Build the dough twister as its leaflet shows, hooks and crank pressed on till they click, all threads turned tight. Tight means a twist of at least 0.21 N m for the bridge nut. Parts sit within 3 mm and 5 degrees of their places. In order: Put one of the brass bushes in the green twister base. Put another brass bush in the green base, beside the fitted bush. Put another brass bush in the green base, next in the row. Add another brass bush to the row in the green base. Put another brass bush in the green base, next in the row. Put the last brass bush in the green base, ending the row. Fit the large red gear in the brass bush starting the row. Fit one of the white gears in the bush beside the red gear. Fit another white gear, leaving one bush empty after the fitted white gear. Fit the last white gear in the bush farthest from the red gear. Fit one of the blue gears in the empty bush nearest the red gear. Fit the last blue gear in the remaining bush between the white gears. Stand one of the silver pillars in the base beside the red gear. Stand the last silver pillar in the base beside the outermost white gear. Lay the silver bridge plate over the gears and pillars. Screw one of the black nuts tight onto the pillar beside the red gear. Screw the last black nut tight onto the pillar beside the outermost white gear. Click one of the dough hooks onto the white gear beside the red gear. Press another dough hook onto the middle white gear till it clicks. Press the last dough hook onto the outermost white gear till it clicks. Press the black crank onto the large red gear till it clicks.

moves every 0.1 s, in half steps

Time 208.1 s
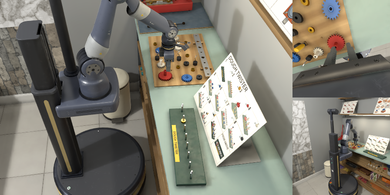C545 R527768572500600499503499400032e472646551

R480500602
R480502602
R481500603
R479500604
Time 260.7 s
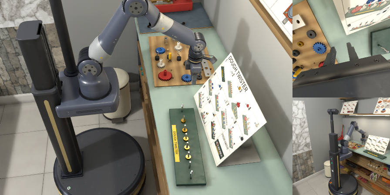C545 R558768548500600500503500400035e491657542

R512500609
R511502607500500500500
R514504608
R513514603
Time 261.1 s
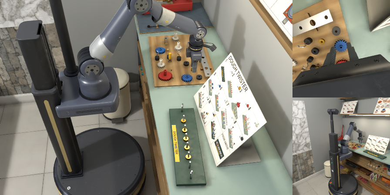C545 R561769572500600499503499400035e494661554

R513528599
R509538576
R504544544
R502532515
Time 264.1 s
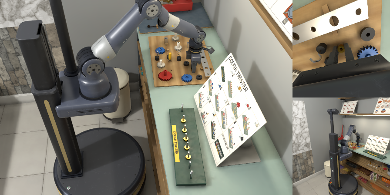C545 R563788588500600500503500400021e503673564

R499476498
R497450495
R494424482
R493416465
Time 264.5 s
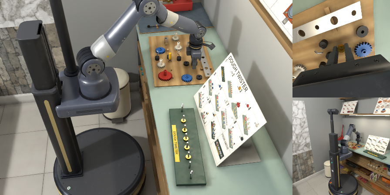C545 R563778587500600500503500400021e499668562

R492436433
R488466408
R486484395
R485494393
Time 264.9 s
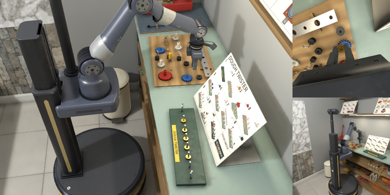C545 R561769572500600500503500400021e494660552

R484498392
R485498391
R486498392
R486498395
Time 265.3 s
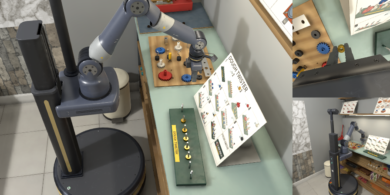C545 R558769546500600500503500400021e491657541

R485498393
R485498393
R485498393
R486498395
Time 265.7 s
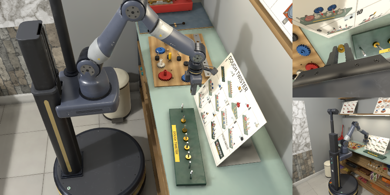C545 R555769523500600500503500400021e490656531

R486496392
R486496392
R486498395
R485500393
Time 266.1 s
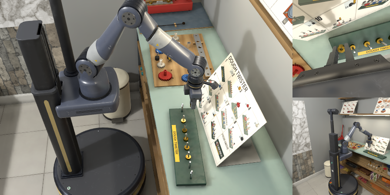C545 R552768500500600500503500400021e489657520

R486498395
R486498395
R486498395
R486498395
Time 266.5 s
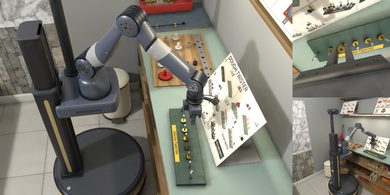C545 R549768477500600500503500400021e488660509

R486496392
R486498395
R486498395500500500500
R486498395
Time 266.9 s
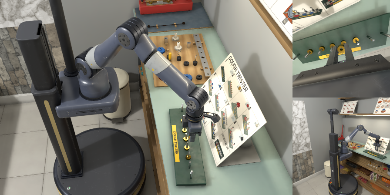C545 R547768456500600501503501400021e488666498

R486502395
R487508401
R490514427
R493518456
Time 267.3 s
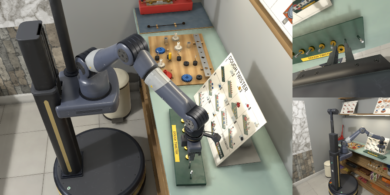C545 R544770433500600501503501400021e489675486

R496510481
R497502495
hold
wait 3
R499498503
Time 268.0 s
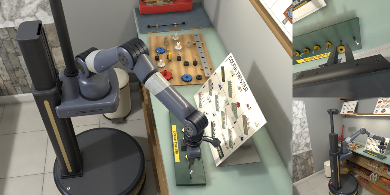C545 R544772430500600500503500400021e489677485

R500498504
R500498504
hold
hold
hold
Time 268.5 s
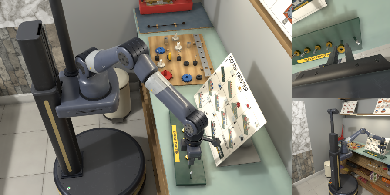C545 R544772431500600500503500400021e489677485

R498502501
R500508500
R500510500
R500510500
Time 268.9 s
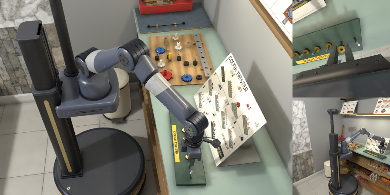C545 R544773431500600500503500400021e489678485

R498510501
R498510501
R498508501
R499508503
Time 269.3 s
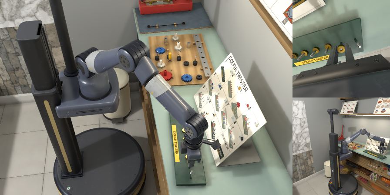C545 R544776431500600501503501400021e490679484

R499508503
R498510501
R498510501
R498510501
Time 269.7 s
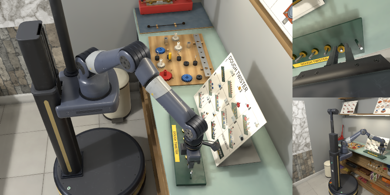C545 R544778431500600500503500400021e490680484

R498508501
R498508501
R500510500
R500510500
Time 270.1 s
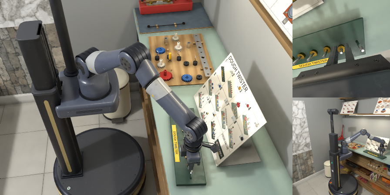C545 R544781431500600501503501400021e491681483

R498508501
R499508503499500498500
R499510503
R498510501
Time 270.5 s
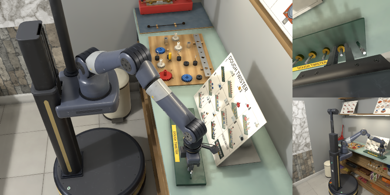C545 R544783431501600500503500400021e491682483

R498510501
R498508501
R498504501
hold
hold
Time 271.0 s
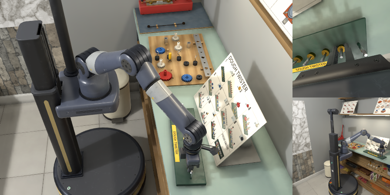C545 R544785431501600500503500400021e491683482

R501500502500500500511
hold
R498500501
hold
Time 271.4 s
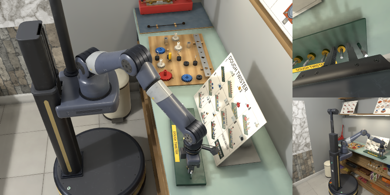C545 R544785431501600500503500400032e492683482

R498488501
R498466501
R498438504
R497412511
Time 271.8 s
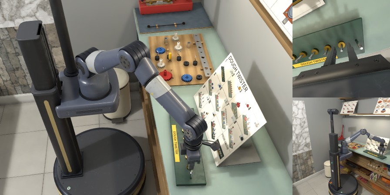C545 R544776431501600500503500400032e490679484

R496410533500500500496
R490434566
R486464591
R484488604
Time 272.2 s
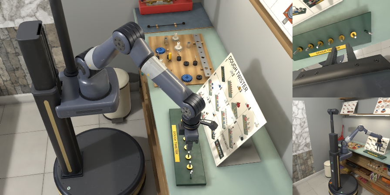C545 R542764446501600500503500400028e485666494

R485502606
R483508607
R483508607
R484506608
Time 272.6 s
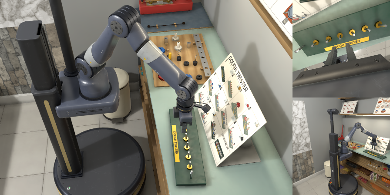C545 R539765470501600500503500400028e482657506

R486506607
R486508607
R484508608
R483506607
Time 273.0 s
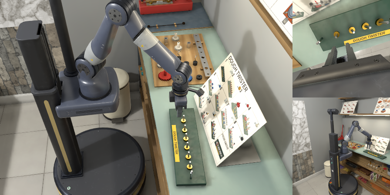C545 R536767493500600500503500400028e478651518

R485506606
R485508606
R486508607
R484506608
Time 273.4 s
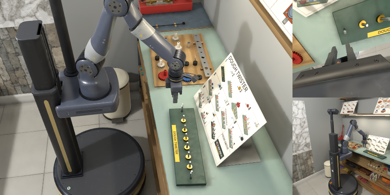C545 R533769517500600500503500400028e476648528

R485506606
R485508606
R485508606
R484506608
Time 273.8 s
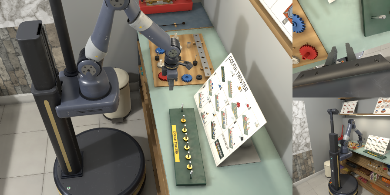C545 R529770540500600499503499400028e474646538

R485506606
R485508606
R486508607
R487506605
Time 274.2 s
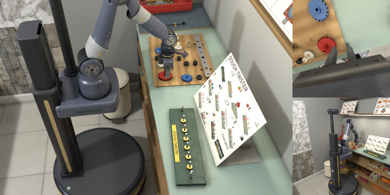C545 R526772563500600499503499400028e474647548

R490506591
R492504569
R494502542
R497500518
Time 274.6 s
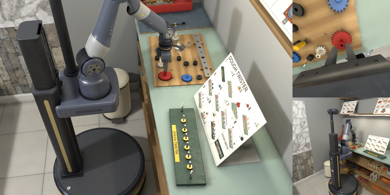C545 R524773577500600500503500400028e474648555

hold
hold
hold
hold
R501498497
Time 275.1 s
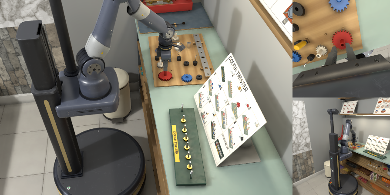C545 R524773577500600500503500400028e474648555

R501500495
hold
R499500498
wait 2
R501510497
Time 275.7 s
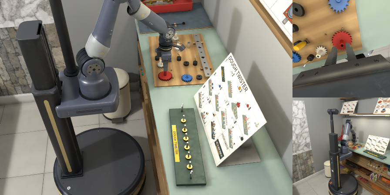C545 R524773576500600500503500400028e475648555

R500524496
R500536496
R501540497
R499534498
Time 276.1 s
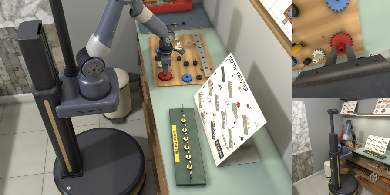C545 R524780576500600500503500400028e480651557

R499524498
R499512498
hold
hold
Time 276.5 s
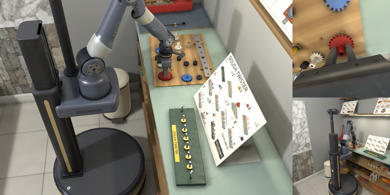C545 R524784576500600500503500400028e482653558

R499498498500500500482
hold
hold
hold
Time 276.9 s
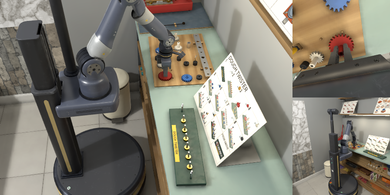C545 R524784576500600500503500400015e482653558

hold
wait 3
R499478498
R499452498
R501426486
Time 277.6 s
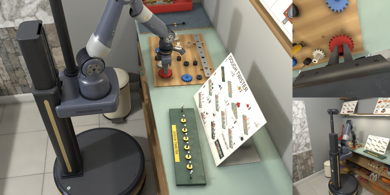C545 R525777575500600500503500400015e479651556

R506418466
R512434437
R517462414500498500500
R520484403500496500500
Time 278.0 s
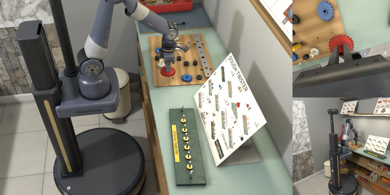C545 R528765561500600501504501400015e470645547

R522496397498496501500
R522498397498496501500
R522498395498496501500
R522500397
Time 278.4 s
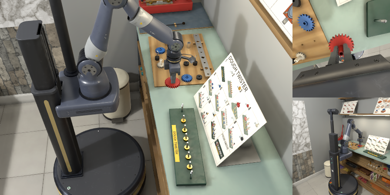C545 R533764539500600501507501400015e472645539

R523500396499496498500
R523498396499496498500
R522498397
R522498397498496501500
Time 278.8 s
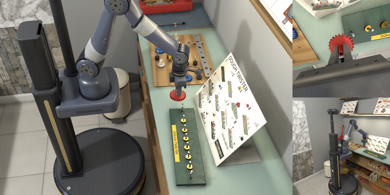C545 R538764516500600501509501400015e476647530

R522498397
R523500399499496498500
R521502405
R513514435
